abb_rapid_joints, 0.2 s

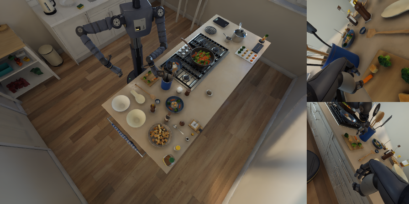R joints 32 91 -68 112 113 -28 -58, 369 -366 1029, 0 0 -100, 57 82 0, 16, tips 15 31 124, 21 62 125, 4 63 125, -13 63 122, -27 65 109. L joints 30 5 -57 90 -11 -94 54, 514 23 980, -3 24 -97, -99 -10 0, 6, tips 15 -32 124, 15 -62 125, 7 -43 74, -10 -40 66, -21 -39 59. Torso joints 906. Base. Camera 1322 -398 2210, -38 19 -91, 39 92 3
T_ROB_R: MoveAbsJ [31.8,90.9,-68.0,112.4,113.0,-28.4,-58.0], vmax, fine, tool0;
T_ROB_R: g_MoveTo 16.1;
T_ROB_R: Set_thumb [14.9,31.3,124.0];
T_ROB_R: Set_index [21.1,62.1,125.2];
T_ROB_R: Set_middle [4.4,62.6,125.4];
T_ROB_R: Set_ring [-12.9,63.1,121.9];
T_ROB_R: Set_little [-27.2,65.3,109.1];
T_ROB_L: MoveAbsJ [30.0,4.9,-56.7,89.7,-10.7,-94.5,53.5], vmax, fine, tool0;
T_ROB_L: g_MoveTo 6.1;
T_ROB_L: Set_thumb [15.1,-31.7,124.3];
T_ROB_L: Set_index [15.4,-62.1,125.2];
T_ROB_L: Set_middle [6.6,-43.3,74.2];
T_ROB_L: Set_ring [-10.2,-40.0,66.0];
T_ROB_L: Set_little [-21.2,-39.2,59.3];
Set_torso [905.6];
Set_base [0.0,0.0,0.0];

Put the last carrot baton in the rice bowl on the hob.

T_ROB_R: MoveAbsJ [31.8,90.9,-68.0,112.3,113.2,-28.4,-58.2], vmax, fine, tool0;
T_ROB_R: g_MoveTo 16.3;
T_ROB_R: Set_thumb [14.9,31.9,124.0];
T_ROB_R: Set_index [21.1,62.0,125.2];
T_ROB_R: Set_middle [4.4,62.7,125.3];
T_ROB_R: Set_ring [-12.9,63.4,121.9];
T_ROB_R: Set_little [-27.1,65.3,109.1];
T_ROB_L: MoveAbsJ [29.9,5.0,-56.7,89.8,-10.7,-94.3,53.6], vmax, fine, tool0;
T_ROB_L: g_MoveTo 6.2;
T_ROB_L: Set_thumb [14.8,-30.9,124.1];
T_ROB_L: Set_index [15.3,-62.1,125.2];
T_ROB_L: Set_middle [6.6,-43.3,74.3];
T_ROB_L: Set_ring [-9.7,-40.1,65.5];
T_ROB_L: Set_little [-20.9,-39.1,59.3];
